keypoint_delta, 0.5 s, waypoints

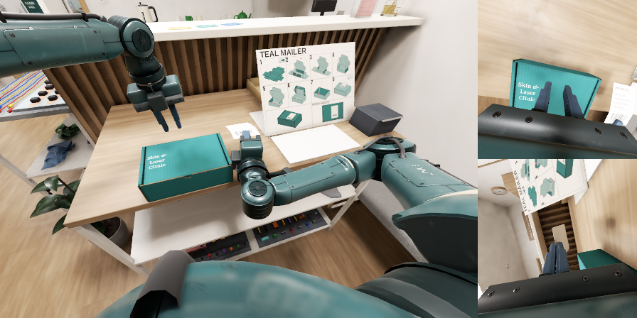R 20 297 400, -7 2 100, 1 100 -2, 0. L -185 271 416, 6 99 14, 95 -10 31, 24. Base. Head -18 44. Camera 1237, 0 70 72, 100 0 0

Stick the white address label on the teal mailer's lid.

R383492446492507499493507498 L500500500 B500500500
